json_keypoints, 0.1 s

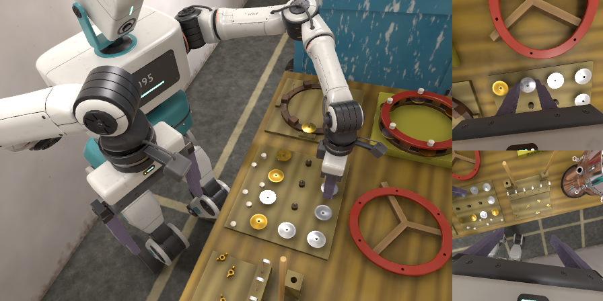R 470 -200 318, 0 0 -100, 0 -100 0, 128. L 563 206 28, 0 0 -100, 37 -93 0, 43. Base. Camera 782 -298 820, -50 41 -76, 72 69 -11
{"right": {"points": [470.4, -199.9, 437.9, 470.4, -125.9, 318.0, 470.2, -273.9, 317.9]}, "left": {"points": [562.5, 206.3, 148.2, 574.4, 177.4, 28.2, 551.3, 235.5, 28.2]}, "base": [0.0, 0.0, 0.000]}

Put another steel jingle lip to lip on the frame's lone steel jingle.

{"right": {"points": [470.0, -200.1, 438.1, 470.2, -126.0, 318.1, 469.9, -274.0, 318.0]}, "left": {"points": [556.6, 219.3, 170.2, 568.2, 191.8, 50.2, 546.2, 247.1, 50.2]}}
